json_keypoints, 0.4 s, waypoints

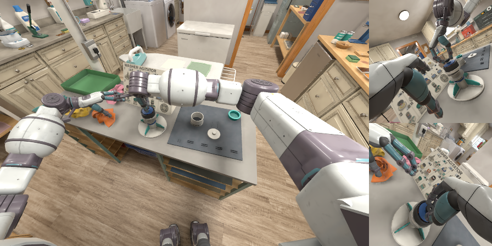R 684 160 192, 0 1 -100, 99 16 0, 24, tips 20 34 153, 34 76 154, 8 80 154. L 717 345 175, 22 -55 -80, -31 74 -60, 119, tips 21 14 152, 30 -130 154, 6 -130 154. Base. Head -6 52. Camera 148 -8 702, 61 -7 -79, -11 -99 0
{"right": {"points": [684.1, 159.3, 311.5, 662.7, 156.7, 191.4, 706.1, 163.8, 191.6], "thumb": [19.7, 33.8, 153.2], "index": [34.0, 76.4, 154.5], "middle": [7.8, 80.0, 154.0]}, "left": {"points": [690.1, 411.1, 271.5, 695.4, 396.4, 133.7, 738.7, 293.5, 216.5], "thumb": [21.4, 13.6, 151.9], "index": [29.9, -129.7, 153.6], "middle": [5.8, -130.2, 154.5]}, "base": [0.0, 0.0, 0.000], "head": [-0.109, 0.913]}

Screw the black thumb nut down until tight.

{"right": {"points": [684.3, 158.2, 312.6, 657.9, 144.8, 192.5, 711.2, 171.7, 192.6], "thumb": [21.1, 26.5, 152.2], "index": [33.5, 90.0, 153.6], "middle": [8.3, 88.5, 154.0]}, "left": {"points": [689.3, 411.4, 271.1, 694.6, 396.7, 133.3, 737.9, 293.8, 216.1], "thumb": [21.4, 13.5, 151.9], "index": [29.9, -129.6, 153.6], "middle": [5.8, -130.1, 154.5]}, "base": [-0.2, 0.2, 0.000]}
